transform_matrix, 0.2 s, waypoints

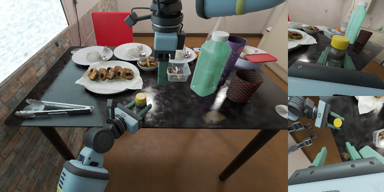R 583 -45 224, 0 0 -100, 100 -8 0, 62. L 623 8 54, 78 -62 -8, -62 -78 -1, 42. Camera 229 1 461, 73 1 -68, 1 -100 0
right matrix: 0.079 0.997 0.003 0.583 0.997 -0.079 -0.003 -0.045 -0.003 0.003 -1.000 0.224; gripper: 0.062
left matrix: 0.056 -0.622 0.781 0.623 -0.054 -0.783 -0.620 0.008 0.997 -0.007 -0.078 0.054; gripper: 0.042

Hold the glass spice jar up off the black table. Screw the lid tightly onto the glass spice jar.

right matrix: 0.077 0.997 -0.001 0.577 0.997 -0.077 -0.012 -0.064 -0.012 0.000 -1.000 0.228
left matrix: 0.053 -0.625 0.779 0.623 -0.049 -0.781 -0.623 0.008 0.997 -0.005 -0.073 0.050; gripper: 0.032
